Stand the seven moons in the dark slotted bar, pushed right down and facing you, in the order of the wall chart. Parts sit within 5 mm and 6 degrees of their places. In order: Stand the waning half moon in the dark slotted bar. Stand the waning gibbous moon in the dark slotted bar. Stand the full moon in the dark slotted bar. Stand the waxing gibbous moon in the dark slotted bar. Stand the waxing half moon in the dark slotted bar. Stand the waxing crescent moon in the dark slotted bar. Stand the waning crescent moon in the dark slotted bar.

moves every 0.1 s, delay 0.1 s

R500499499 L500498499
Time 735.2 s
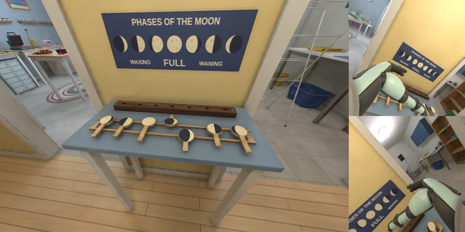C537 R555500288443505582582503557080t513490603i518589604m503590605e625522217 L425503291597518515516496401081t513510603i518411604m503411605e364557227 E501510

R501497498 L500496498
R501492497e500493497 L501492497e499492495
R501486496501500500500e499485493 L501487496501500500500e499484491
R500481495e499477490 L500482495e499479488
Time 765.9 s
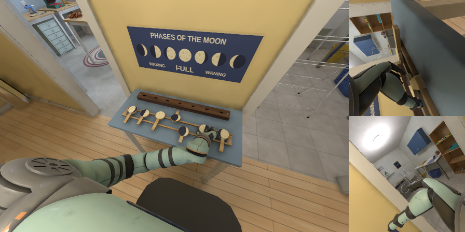C554 R586509310472505596596503527080t513490603i518589604m503590605e607501197 L531633324486557581401500483045t513500605i513422605m505464561e443622279 E520546

L499486499500501500500
L499482500498507501500
L498484500495517502500e484488527
L496487500493525503500
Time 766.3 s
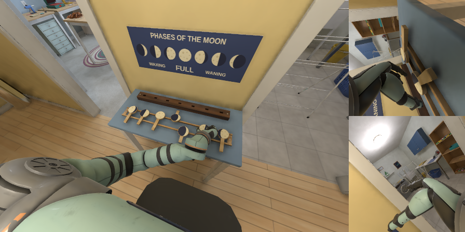C554 R586509310472505596596503528080t513490603i518589604m503590605e607501197 L531628324492559580400499492045t513500605i513422605m505464562e442621280 E520546

L495490501492529504500
L496493501492530505500
L497495501491530505500
L497496501491530505500
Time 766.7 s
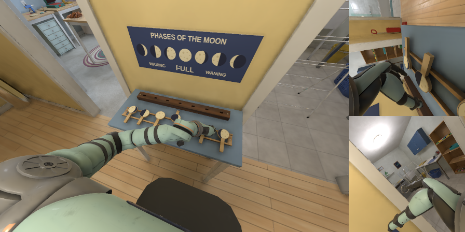C554 R586509310472505596596503528080t513490603i518589604m503590605e608501197 L531625323521568570406493535045t513500605i513422605m505464562e431610298 E520546

L497496502491530504500
L496497503490529504500e494456531
L496497503490529505500e503464524
L498497503492527504500
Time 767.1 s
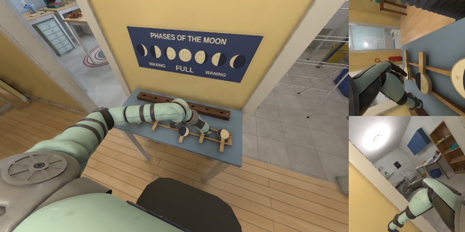C554 R586509310472505596596503527080t513490603i518589604m503590605e607501197 L530625323542578546431494572045t513500605i513422605m505464562e425591315 E520546

L499497503493523503500
L500498501494518502500
L500498500496513502500
L499498500497508501500
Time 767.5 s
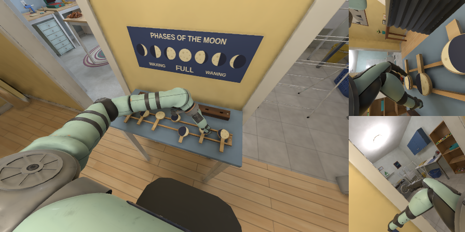C554 R586509310472505596596503527080t513490603i518589604m503590605e607501197 L530624324550583524458499591045t513500605i513422605m505464562e429583320 E520546

L499498500499504501500
hold
L499499499500500500500
hold
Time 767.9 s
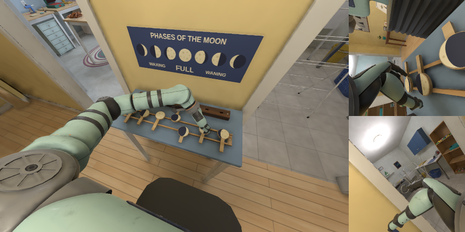C554 R586509310472505596596503527080t513490603i518589604m503590605e607501197 L530624324550584520463500593045t513500605i513422605m505464562e432583320 E520546

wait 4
L500499500
hold
L499499499
hold
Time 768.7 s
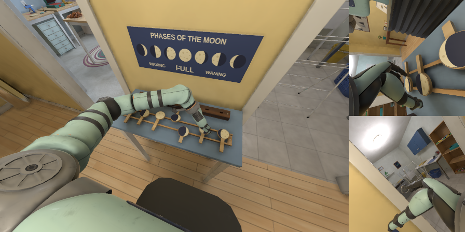C554 R586509310472505596596503527080t513490603i518589604m503590605e607501197 L530624324550584520463500593045t513500605i513422605m505464562e432583320 E520546

L499500499
L499507499
L499514499500499500500
L499515499
L499512499t500498500i500503500
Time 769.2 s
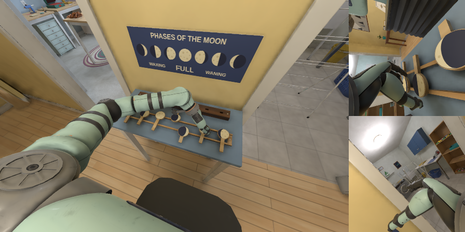C554 R586509310472505596596503527080t513490603i518589604m503590605e607501197 L530628324550584520462500593045t513500605i513422605m505464562e432585319 E520546

L499509499t500496500i500505500
L499506499t500496500
Lt500496500i500505500
Lt500496500i500505500
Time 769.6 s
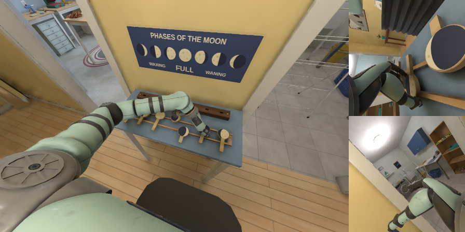C554 R586509310472505596596503527080t513490603i518589604m503590605e607501197 L530633324550584520462500593040t513498605i513426605m505464562e432588318 E520546

Lt500496500i500505500
Lt500496500i500505500
Lt500499500i500502500
Lt500495500i500506500m500500499
Lt501491500i501510499m500500497
Lt501489500i501511499
Lt501488500i501512499m500500497
Lt500487499m500500497
L500497500
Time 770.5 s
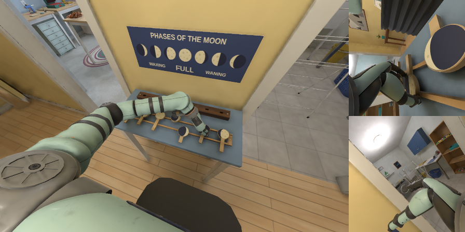C554 R586509310472505596596503527080t513490603i518589604m503590605e607501197 L530633324550584520462500593034t513494605i513431605m505463559e432588318 E520546

L500487500502500500500m500500497
L499475500505500499500
L499470503513500495500
L500471506521500491500t501489500m500500498
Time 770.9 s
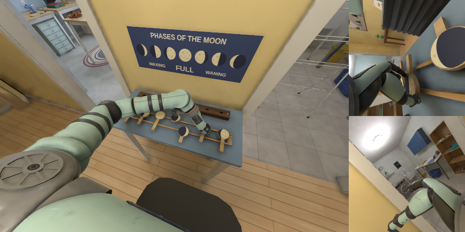C554 R586509310472505596596503528080t513490603i518589604m503590605e607501196 L530628324550583523462497593033t513493604i513431605m505463556e431585319 E520546

L501474508525499490500
L501478510527499489500
L501482511528499489500
L501484510528499489500t500488499m500499499
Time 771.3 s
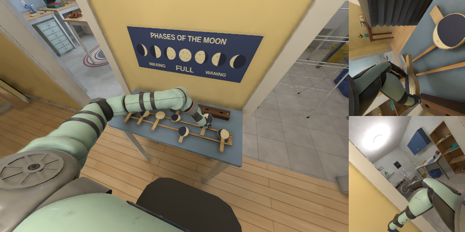C554 R586509310472505596596503528080t513490603i518589604m503590605e608501197 L531616329561561550459470586034t513494605i513431605m505463554e425583319 E520546

L501486510528499489500
L501489510529499488500
L502491512529499488500
L503493515528498489500
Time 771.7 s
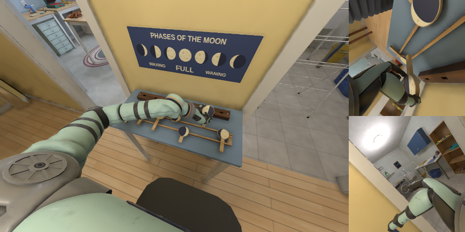C554 R586509310472505596596503528080t513490603i518589604m503590605e608501197 L532609335568523569451445567034t513493605i513431605m505462553e421590313 E520546

L505495519528498489500
L506498524528499489500
L507503526524499490500
L507507526519499492500
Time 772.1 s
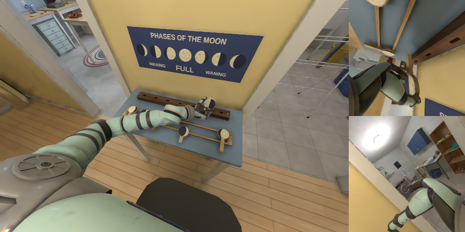C554 R586509310472505596596503528080t513490603i518589604m503590605e608501197 L535606344567481571439431540034t513493605i513431605m505462553e421600306 E520546

L506509521513499495500
L505511515507499498500
L502507508
hold
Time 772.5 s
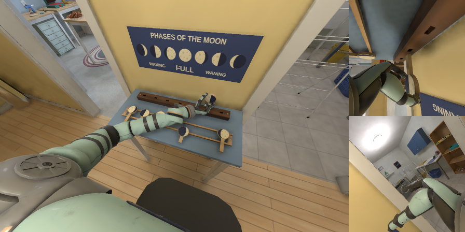C554 R586509310472505596596503527080t513490603i518589604m503590605e607501197 L538609353565462566433430525034t513493605i513431605m505462553e427605303 E520546

L499500500
hold
hold
L500501499
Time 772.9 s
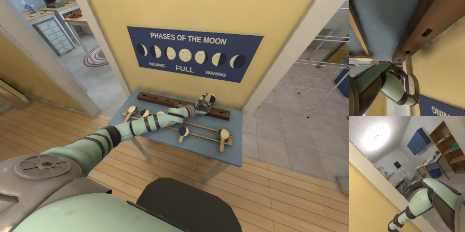C554 R586509310472505596596503527080t513490603i518589604m503590605e608501197 L538610354564461566433430524034t513493605i513431605m505462553e427605303 E520546

L500503500
L499503500499500499500
L499504499
L499504499500500500500
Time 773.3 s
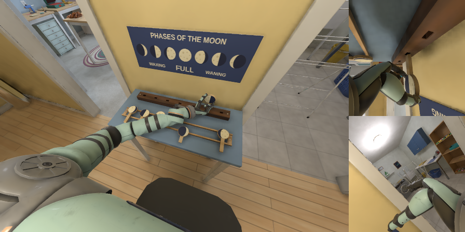C554 R586509310472505596596503527080t513490603i518589604m503590605e607501197 L538611354564462566433430525034t513493605i513431605m505462553e428606302 E520546

L499504499
L499504499
L499504500
L499504500
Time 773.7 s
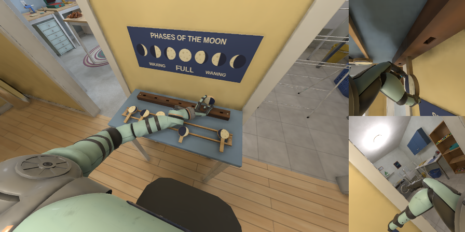C554 R586509310472505596596503527080t513490603i518589604m503590605e607501197 L538614354564462566433430525034t513493605i513431605m505462553e428607301 E520546

L499504499
L500503499
L500503499
L499502499
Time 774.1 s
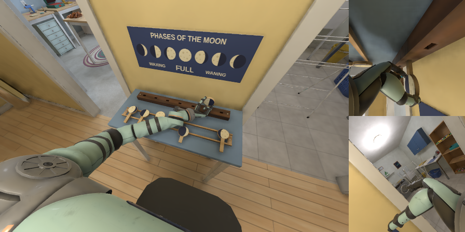C554 R586509310472505596596503527080t513490603i518589604m503590605e607501197 L538616354564462566433430525034t513493605i513431605m505462553e429608301 E520546

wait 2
Lt502489500i501509499
L499499499t501496500i501504500
Lt500501500i500499500
hold
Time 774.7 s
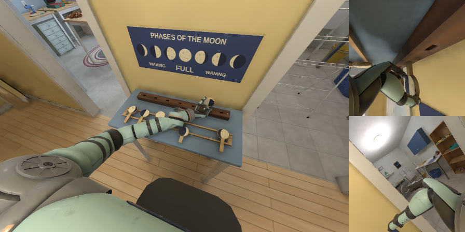C554 R586509310472505596596503527080t513490603i518589604m503590605e607501197 L538617354564462566433430525035t512495604i513432605m505462553e429608300 E520546

Lt500501500i500498500
L499498499t500502500i500497500
Lt500504500i500495500
Lt501506500i500492500m500501504
Lt501503500i500493500m500500505
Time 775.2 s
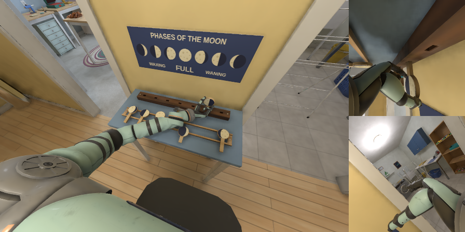C554 R586509310472505596596503527080t513490603i518589604m503590605e607501197 L538617354564462567433430525041t512499604i513427606m505462553e429608300 E520546

Lt501500500m500500505
L497497493m500500505
L493495481m500500504
L483493474499501497500m500501504
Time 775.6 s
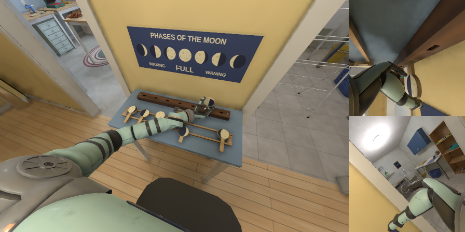C554 R586509310472505596596503528080t513490603i518589604m503590605e607501197 L537617352564462567433430525045t513500604i513422606m505463559e428608300 E520546

L469492474497503492500m500500502
L454493483495506490500
L442496497493510492500
L437498506490512495500
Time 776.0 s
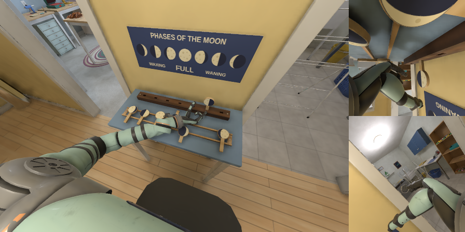C554 R586509310472505596596503528080t513490603i518589604m503590605e608501197 L522614343565460565428439534045t513500604i513422606m505463562e414608293 E520546

L436497510488513499500e451430524
L437497511486514504500e462422525
L438497512484513507500e474425518
L441498511482511510500e484435511
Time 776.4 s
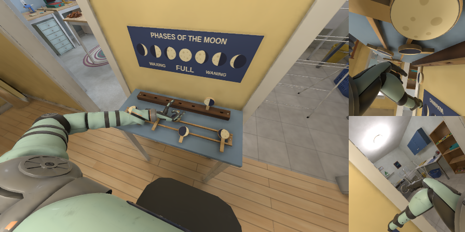C554 R586509310472505596596503528080t513490603i518589604m503590605e608501197 L495614347577474558438448559045t513500604i513422606m505463562e392581301 E520546

L443498511480509513500
L445499510479507515500
L448500510479505516500
L452501510478502517500
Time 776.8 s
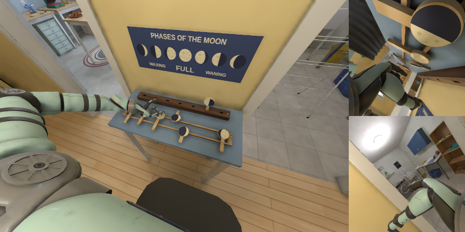C554 R586509310472505596596503527080t513490603i518589604m503590605e608501197 L471616351585507551456458579045t513500604i513422606m505463562e387556304 E520546

L454502510477500518500
L456502510478498518500
L458503510478496518500
L461503510478494519500
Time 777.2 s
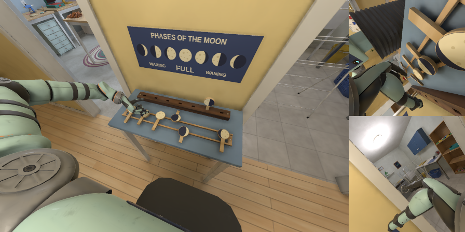C554 R586509310472505596596503527080t513490603i518589604m503590605e608501197 L451619355578545544463477590045t513500604i513422606m505463562e387548304 E520546

L463503510478493519500
L467504510480492517500
L475504509484492515500
L482503507487493512500
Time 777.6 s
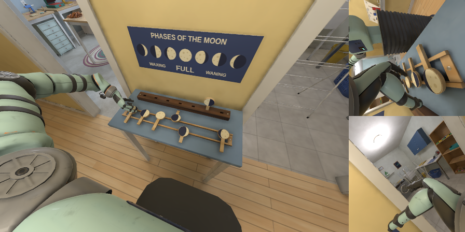C554 R586509310472505596596503527080t513490603i518589604m503590605e608501197 L435623360558575532457495590045t513500604i513422606m505463562e390547308 E520546

L489502505491494509500
L494501502495496506500
hold
hold
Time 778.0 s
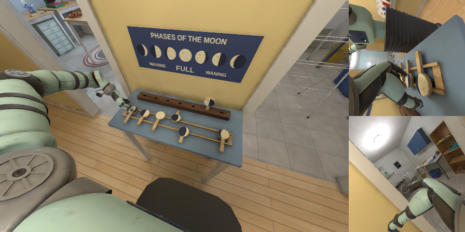C554 R586509310472505596596503527080t513490603i518589604m503590605e608501197 L430625361547584526451500587045t513500604i513422606m505463562e394548311 E520546

hold
L500498499500500500500
L501500499
L501507499e505505505
L501513499e507508507
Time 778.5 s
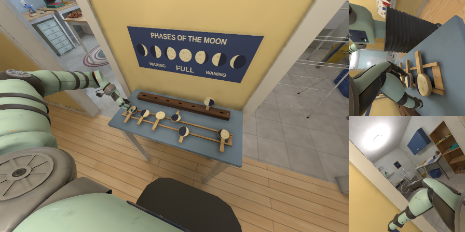C554 R586509310472505596596503528080t513490603i518589604m503590605e608501197 L430625361547585526451500587045t513500604i513422606m505463562e394548311 E520546

L501514499
L500512499500500501500t500497500i500502500
L501509498t500494500i500504500
L500506498
